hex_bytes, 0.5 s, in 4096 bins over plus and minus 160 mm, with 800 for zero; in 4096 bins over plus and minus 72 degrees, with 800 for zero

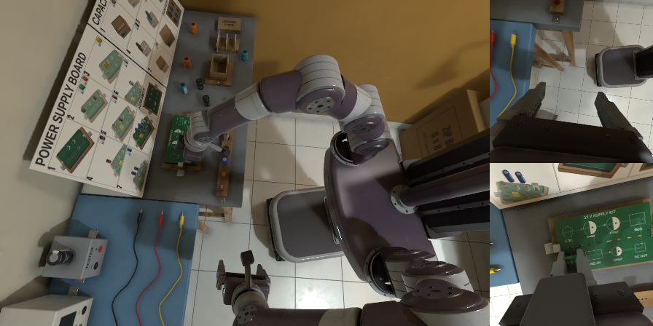R -142 727 280, -33 94 2, 7 0 100, 22. L 30 680 -58, -8 93 35, 99 13 -11, 94. Base. Camera 772, 6 94 33, 100 -6 0

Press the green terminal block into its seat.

7D17FC86E800800800FFF7FE8047FE800800800000800800800
